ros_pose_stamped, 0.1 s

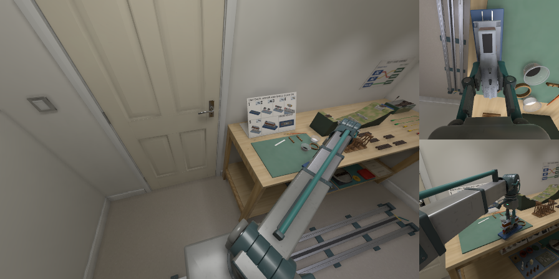R 386 -637 94, 1 0 -100, 97 22 1, 26. Base. Camera 34 150 756, 69 -18 -70, -25 -97 0
pose: {position: {x: 0.3855, y: -0.6369, z: 0.0945}, orientation: {x: 0.623, y: 0.782, z: 0.003, w: 0.001}}
gripper: {position: 0.0257}
base: {forward: 0.0000, left: 0.0000, turn_left: 0.000}

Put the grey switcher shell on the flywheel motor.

pose: {position: {x: 0.3855, y: -0.6369, z: 0.0801}, orientation: {x: 0.622, y: 0.783, z: 0.002, w: 0.002}}
gripper: {position: 0.0000}
